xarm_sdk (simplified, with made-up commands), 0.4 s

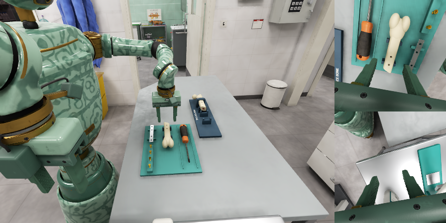R 412 -309 1100, 0 0 -100, 96 27 0, 51. L 450 133 935, -1 1 -100, -94 -35 1, 55. Base. Camera 634 -413 1345, -26 80 -54, 95 29 -3
right.set_servo_cartesian([412.3, -308.9, 1099.6, 179.9, 0.0, 105.7])
right.set_gripper_position(391)
left.set_servo_cartesian([450.5, 132.9, 935.4, 179.6, 0.9, -69.6])
left.set_gripper_position(425)
base.move(0.0, 0.0, 0.0)

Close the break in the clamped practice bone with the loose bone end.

right.set_servo_cartesian([409.9, -322.2, 1101.1, 180.2, 0.3, 102.2])
left.set_servo_cartesian([450.8, 132.9, 922.0, 179.9, 0.4, -70.2])
base.move(0.2, 0.1, 0.0)
